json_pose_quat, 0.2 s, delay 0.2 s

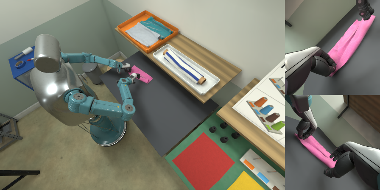R 525 -95 70, 29 9 -95, 91 28 31, 40, tips 15 19 125, 21 74 126, 4 74 126. L 545 79 15, 3 -1 -100, -100 1 -3, 0, tips 14 -49 121, 20 -56 125, 4 -54 124. Base. Camera 230 -808 1073, 21 47 -86, 79 -60 -13
{"right": {"position": [0.525, -0.095, 0.070], "rotation": [0.090, 0.586, 0.795, 0.126], "gripper": 0.040, "thumb": [0.015, 0.019, 0.125], "index": [0.021, 0.074, 0.126], "middle": [0.004, 0.074, 0.126]}, "left": {"position": [0.545, 0.079, 0.015], "rotation": [0.009, -0.703, 0.711, -0.014], "gripper": 0.000, "thumb": [0.014, -0.049, 0.121], "index": [0.020, -0.056, 0.125], "middle": [0.004, -0.054, 0.124]}, "base": [0.000, 0.000, 0.000]}

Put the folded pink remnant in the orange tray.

{"right": {"position": [0.542, -0.102, 0.069], "rotation": [0.081, 0.584, 0.800, 0.114], "gripper": 0.046, "thumb": [0.015, 0.016, 0.125], "index": [0.021, 0.077, 0.126], "middle": [0.004, 0.077, 0.126]}, "left": {"position": [0.544, 0.080, 0.011], "rotation": [0.008, -0.704, 0.710, -0.010], "thumb": [0.019, -0.070, 0.110], "index": [0.020, -0.036, 0.116], "middle": [0.005, -0.047, 0.120]}}
